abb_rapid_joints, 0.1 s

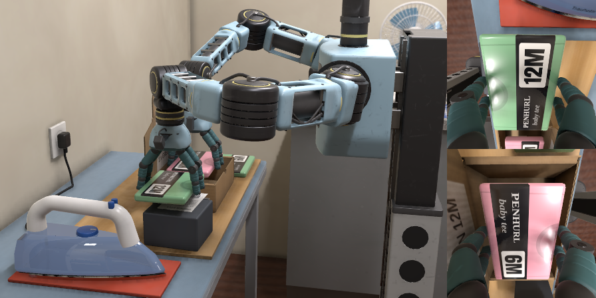R joints 109 15 -111 97 -73 72 76, 429 -3 101, 0 0 -100, -100 0 0, 106, tips 19 -59 132, 19 62 131, -19 62 132, -19 -60 133. L joints 99 65 -96 119 -86 90 54, 417 247 126, 0 0 -100, 100 0 0, 107, tips 19 62 131, 19 -61 132, -19 -61 132, -19 62 132. Torso joints 690. Base. Camera 55 1426 561, 20 -94 -28, -98 -21 0
T_ROB_R: MoveAbsJ [109.1,14.7,-111.5,97.1,-73.1,72.3,76.2], vmax, fine, tool0;
T_ROB_R: g_MoveTo 105.7;
T_ROB_R: Set_thumb [18.6,-59.4,132.4];
T_ROB_R: Set_index [18.6,62.5,131.4];
T_ROB_R: Set_middle [-18.6,62.3,131.5];
T_ROB_R: Set_ring [-18.6,-60.2,132.7];
T_ROB_L: MoveAbsJ [99.0,65.0,-96.4,118.7,-86.3,89.7,53.7], vmax, fine, tool0;
T_ROB_L: g_MoveTo 107.0;
T_ROB_L: Set_thumb [18.6,62.4,131.4];
T_ROB_L: Set_index [18.6,-60.8,132.1];
T_ROB_L: Set_middle [-18.6,-61.1,132.4];
T_ROB_L: Set_ring [-18.6,61.9,132.2];
Set_torso [690.0];
Set_base [0.0,0.0,0.0];

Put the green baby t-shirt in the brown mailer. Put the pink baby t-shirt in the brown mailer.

T_ROB_R: MoveAbsJ [104.5,13.1,-114.9,95.8,-77.4,67.7,77.0], vmax, fine, tool0;
T_ROB_R: g_MoveTo 90.8;
T_ROB_R: Set_thumb [18.6,-54.4,133.2];
T_ROB_R: Set_index [18.6,55.6,133.4];
T_ROB_R: Set_middle [-18.6,56.3,133.3];
T_ROB_R: Set_ring [-18.6,-54.6,134.3];
T_ROB_L: g_MoveTo 92.6;
T_ROB_L: Set_thumb [18.6,60.3,132.0];
T_ROB_L: Set_index [18.6,-54.7,133.8];
T_ROB_L: Set_middle [-18.6,-54.6,134.0];
T_ROB_L: Set_ring [-18.6,53.4,134.4];
